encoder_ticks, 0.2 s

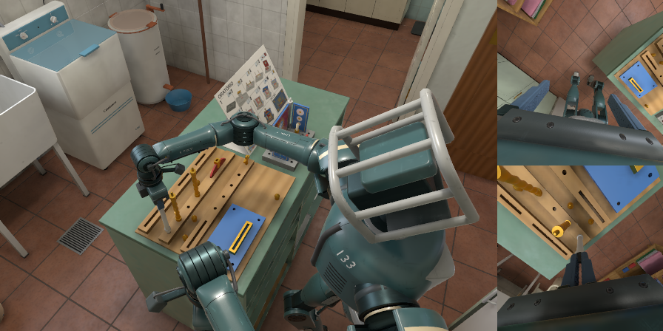R joints 87 38 -81 67 -95 95 0, 579 -276 197, 0 0 -100, -49 87 0, 7. L joints 132 38 -102 103 -55 97 -116, 391 145 400, 0 0 -100, 0 -100 0, 110. Torso joints 436. Base. Camera 331 391 1108, -3 -66 -75, -100 5 -1
3036,2477,1121,2811,966,3129,2044,7,3552,2476,882,3216,1424,3149,723,110,436,0,0,2048

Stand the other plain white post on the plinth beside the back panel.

3054,2516,1117,2871,984,3145,2066,0,3552,2477,882,3220,1423,3146,725,110,438,0,0,2048
